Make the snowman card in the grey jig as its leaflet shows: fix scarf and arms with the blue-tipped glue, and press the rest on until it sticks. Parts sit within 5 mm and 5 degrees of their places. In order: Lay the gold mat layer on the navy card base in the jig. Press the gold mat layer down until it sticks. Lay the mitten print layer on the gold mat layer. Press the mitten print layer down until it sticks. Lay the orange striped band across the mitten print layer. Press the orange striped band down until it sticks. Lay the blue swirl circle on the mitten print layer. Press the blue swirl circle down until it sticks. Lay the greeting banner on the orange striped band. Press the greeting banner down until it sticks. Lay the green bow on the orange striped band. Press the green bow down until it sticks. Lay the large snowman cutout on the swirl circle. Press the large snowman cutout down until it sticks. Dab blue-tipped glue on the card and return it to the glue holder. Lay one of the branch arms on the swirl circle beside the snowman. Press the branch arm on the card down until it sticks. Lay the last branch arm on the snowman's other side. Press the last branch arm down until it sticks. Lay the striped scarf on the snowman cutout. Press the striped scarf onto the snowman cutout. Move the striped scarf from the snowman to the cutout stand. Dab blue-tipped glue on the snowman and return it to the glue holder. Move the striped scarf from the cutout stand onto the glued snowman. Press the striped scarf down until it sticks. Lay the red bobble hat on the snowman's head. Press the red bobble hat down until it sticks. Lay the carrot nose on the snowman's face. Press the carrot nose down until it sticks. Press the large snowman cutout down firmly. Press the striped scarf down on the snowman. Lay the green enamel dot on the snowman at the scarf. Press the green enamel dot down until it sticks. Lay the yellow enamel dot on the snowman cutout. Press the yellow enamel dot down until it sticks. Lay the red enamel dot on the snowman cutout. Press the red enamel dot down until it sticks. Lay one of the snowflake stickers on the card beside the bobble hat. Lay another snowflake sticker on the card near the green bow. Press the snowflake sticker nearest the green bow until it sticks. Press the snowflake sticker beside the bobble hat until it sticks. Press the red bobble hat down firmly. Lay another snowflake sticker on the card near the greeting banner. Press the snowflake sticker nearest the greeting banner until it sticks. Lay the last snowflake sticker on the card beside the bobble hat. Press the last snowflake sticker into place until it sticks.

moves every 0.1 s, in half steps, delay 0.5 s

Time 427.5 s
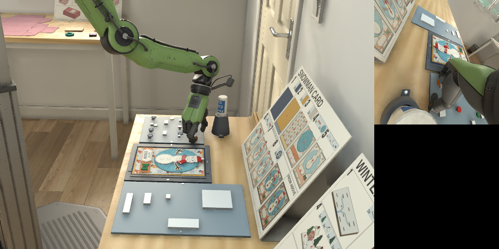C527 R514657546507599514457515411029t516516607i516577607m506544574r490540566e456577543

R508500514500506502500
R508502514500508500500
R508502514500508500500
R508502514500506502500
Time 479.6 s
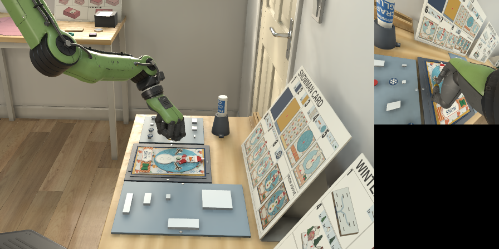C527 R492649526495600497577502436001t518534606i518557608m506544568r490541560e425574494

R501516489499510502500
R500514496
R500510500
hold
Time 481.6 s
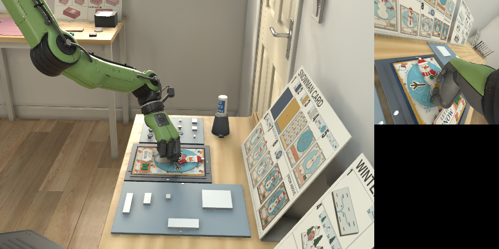C527 R492655509502600495551495414008t518530606i518563608m506543570r490541562e426573493

R490492506507490495500
R490492506507488495500
R490492506507488495500
R490494506509488495500
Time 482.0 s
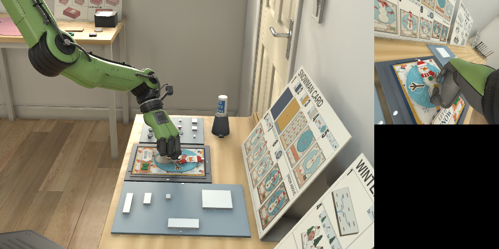C527 R492653509504600496553494415008t518530606i518564608m506543574r490540565e425573491

R490494506509490495500
hold
hold
hold
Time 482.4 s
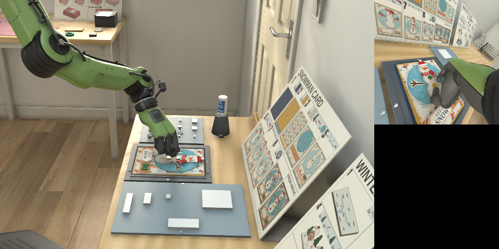C527 R490651511508600500558496419008t518530606i518564608m506543574r490540566e423571485

R503512504501502503500
R506524505500504504500
R506526505499504506500
R505520504500504504500
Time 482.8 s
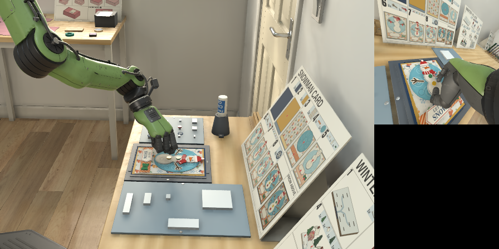C527 R489650512511599506564498423008t518530606i518564608m506543574r490540566e422569480

R502514501
R499512502501502503500
Ri499501501
Ri499501502
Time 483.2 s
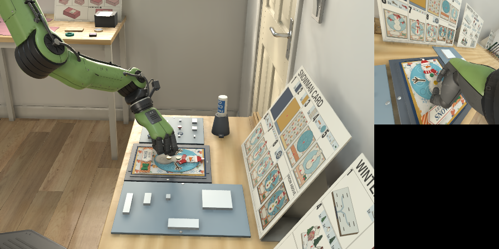C527 R490652512510599506563499422008t518530606i518564608m506543574r490540566e422571483

hold
Ri499501503
Ri499501504
hold
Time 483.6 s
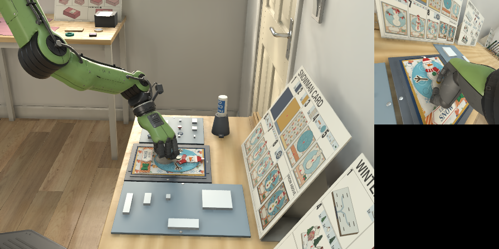C527 R490655513508600506561500421008t518530606i518563606m506543574r490540566e422572486

hold
hold
Ri499502504
hold
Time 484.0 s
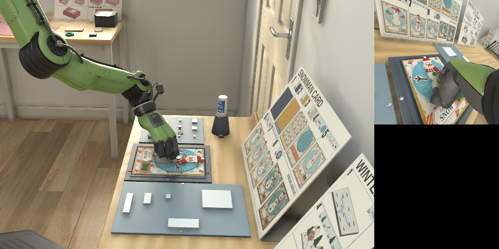C527 R490655513508600505561500421008t518530606i518563606m506543574r490540566e422572486

hold
R498492499502498496500
R498474499503496493500
R499460497503494490500
R496458500504494491500i500499498
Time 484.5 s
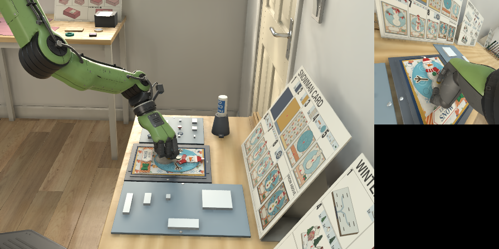C527 R490655513508600505561499421008t518530606i518563607m506543574r490540566e422572486

R496470500503496493500i501499497
hold
hold
hold
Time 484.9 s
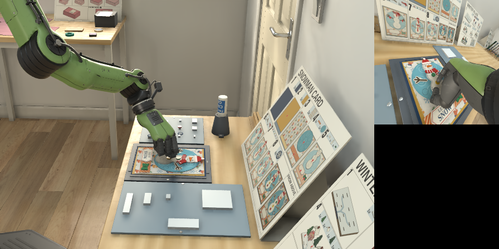C527 R490652513510599506562499422009t518530606i517565611m506543574r490540566e422571483

hold
Rt500497505i499503505m500500505
Rt500486514i498517515m499505523
Rt500472518i500530517m498528544
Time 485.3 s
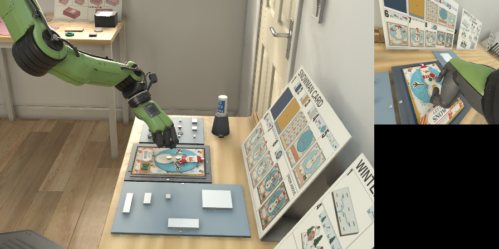C527 R490646513515598509564497423009t518530606i518564608m506543574r490540566e423567477

Rt500467512i506532510m499552543
Rt498474504i504521502m500551526
Rt498486499i505510498m502533506
Rt498493498i503504499m502517500
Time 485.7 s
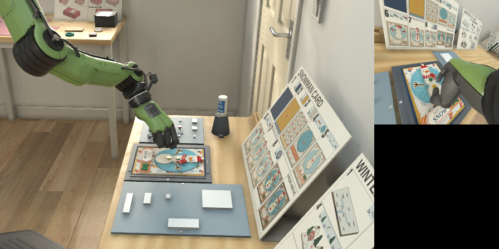C527 R490646513515598509564497423010t518529607i518565609m506543575r490540566e423567477

hold
hold
R497498512499508502500t500510501i500494500m500492500
R493498523499518502500t500517502i500488501m500488500
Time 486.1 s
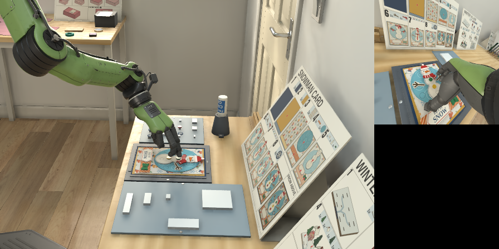C527 R490646513515599509564497423085t517495625i521602626m504589625r490540566e423567477

R490496535500528504500t500516501i500487500m500488500
R487496540500534504500t500513500i500488500m500488500
R487494545499536506500t500512500i500488500m500488500
R487496545498534508500t500514500i500488500m500488500
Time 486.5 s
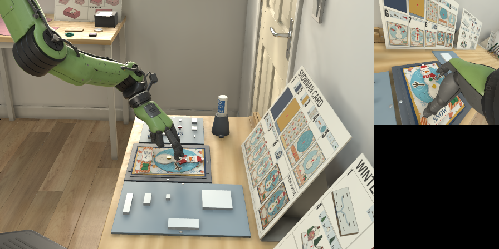C527 R490646513515598509564497423096t515488623i524605625m506606625r490540566e423567477

R486498547497534510500t500513500i500488500m500488500
R485502548499534511500t500510500i500488500m500488500
R486504551499534511500t500509500i500488500m500488500
R486504551498532513500t500499500i500499500m500498500
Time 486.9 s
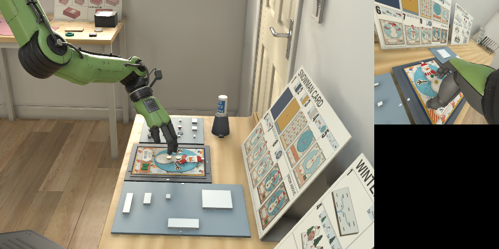C527 R488646519514599506550499413069t515506624i523590625m506591625r490540566e423572486

R486502547497528512500t500508498i500496499m500496499r500500499
R489502537497520510500t500502500i500496500m500496500r500500501
R494502522499512506500t500503500i500495500
Rt500501500i500499500m500499500r500500501
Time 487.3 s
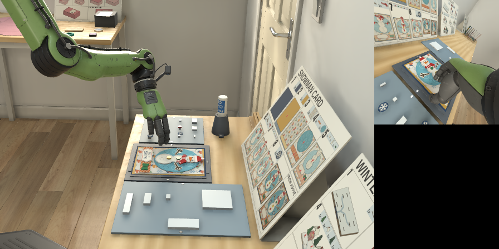C527 R485645528508600503527500404038t515521625i523574625m506575625r490540566e424576501

Rt501515496i499493498m500493497r500500498
Rt500501500i500499500m500499500r500500499
Rt500505499i500497499m500496499r500500499
Rt499493502i501503501m500502501r500500501
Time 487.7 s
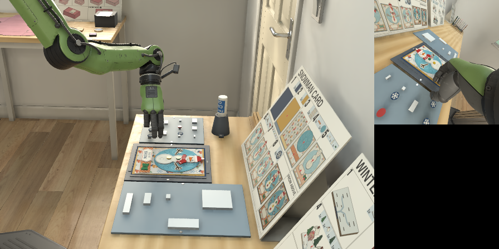C527 R482646538501600500507500400025t515528624i524567625m506568625r490540565e427577516

Rm500501501 B504500500
Rm500502501 B516500500
B532500500
B546500500
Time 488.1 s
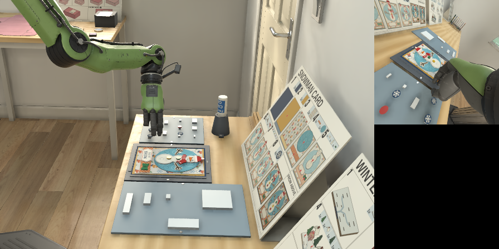C527 R482646538500600500505500400012t516536622i523562624m506563624r490540565e428577517

B553500499
B553500499
B544500499
B530500500
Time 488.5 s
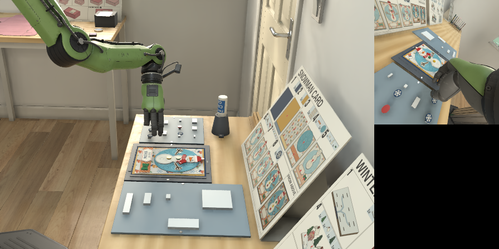C527 R483646540500600500505500400020t515529624i524565625m506565625r490540566e429577519

hold
hold
hold
hold
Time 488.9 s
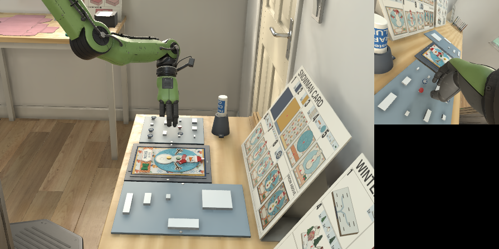C527 R494647558500600500505500400021t515529624i524565625m506565625r490540566e439577536

hold
hold
hold
hold
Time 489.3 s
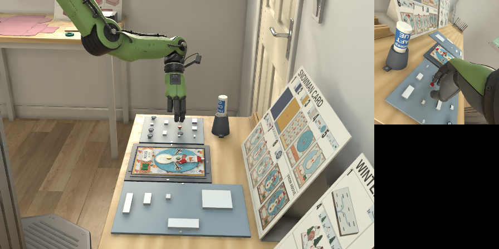C527 R498646564500600500505500400021t515529624i524565625m506565625r490540566e444577543

hold
hold
hold
R504510487498498499500
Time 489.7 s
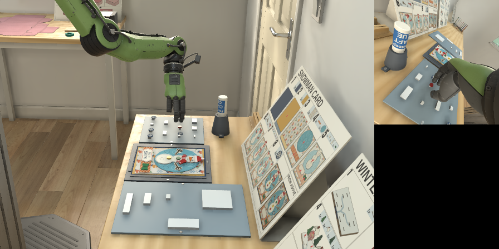C527 R498646564500600500505500400021t515529624i524565625m506565625r490540566e443577542

R506520474499498497500
R505526476
R503526490502502501500
R502520501501502503500
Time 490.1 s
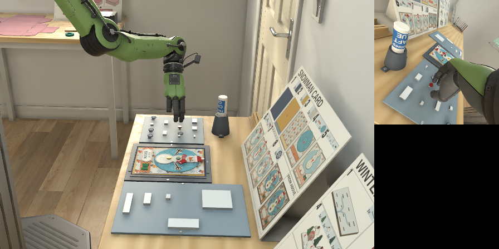C527 R498646564500600500505500400021t515529624i524565625m506565625r490540566e443577542

R501516503
hold
R500502500500500500500
hold
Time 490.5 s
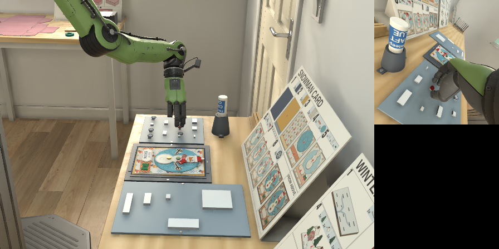C527 R499650560501600500506500400021t515529624i524565625m506565625r490540566e443577541

hold
Rt500504500i500496500m500496500
Rt500505500m500495500
Ri500495500m500495500
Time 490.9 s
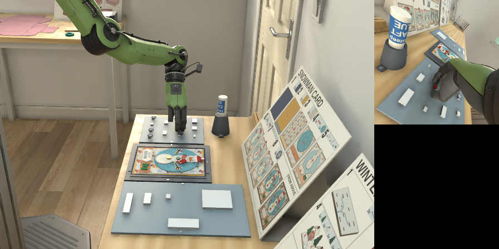C527 R499653560499600500505500400021t515529624i524565625m506565625r490540566e444577544

Rt500505500i500495500m500495500
R499502497t500505500i500495500m500495500
Rt501505500i500495500m500495500
Rt501506500i500495500m500495500
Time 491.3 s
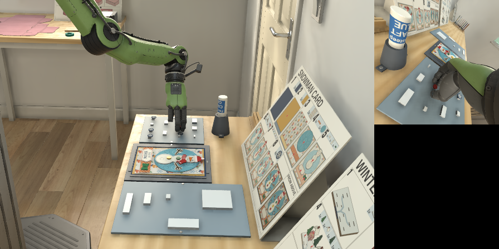C527 R499653560499600500505500400018t515530624i524563625m506563625r490540566e444577544

Rt501503499i499499499m500499499
Rt501507497i499498498m500498498r500500499
Rt501509497i499497499m500497498r500500497
hold
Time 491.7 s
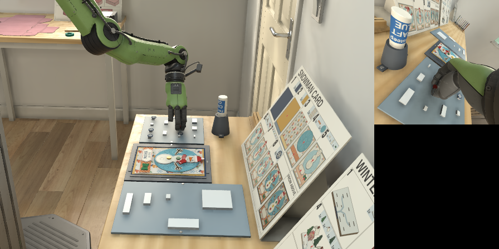C527 R499653560500600500505501400008t514534625i524557626m506557626r490540566e444577544

R500496496i499496499r500500497
R500490496498500499500r500500497
R499484497499498497500
R497480501r500500497
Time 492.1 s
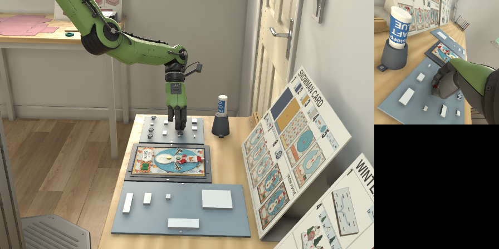C527 R499653560500600501505501400006t515535624i524556625m506556625r490541565e444577544

R497474501499498497500
R499472502500498496500
R500482500t500507498r500501498
hold
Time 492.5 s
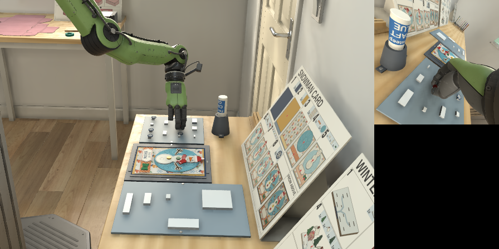C527 R499652560500600500505500400005t515536624i524556626m507556625r490541561e444577543

hold
R500498500
hold
R500500500500500500500
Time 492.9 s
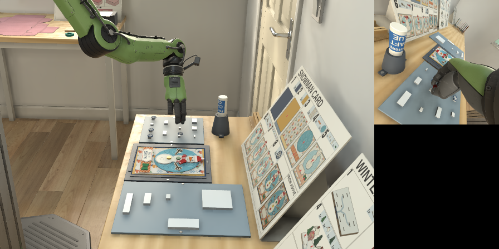C527 R499647560503600500507499400005t515536624i524556626m507556625r490541559e443577539

R500500500 B499500499
B494500489
B483500472
R498500495 B472501453
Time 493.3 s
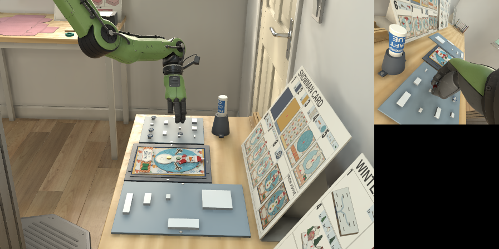C527 R499646560503600499507499400005t515536624i524556625m507556625r490542557e443577539

B465502442
B464502439
B468502446
B476501461
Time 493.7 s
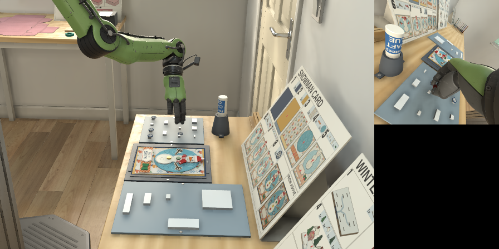C527 R498647557503600499505499400005t515536624i524556625m507556625r490542557e442577537

B488500481
hold
R503500505
hold
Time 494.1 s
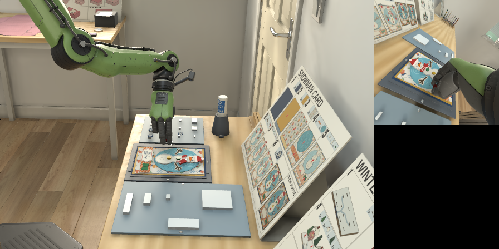C527 R488646521503600499489499401005t515536624i524556625m507556625r490542557e432577514

hold
hold
hold
hold
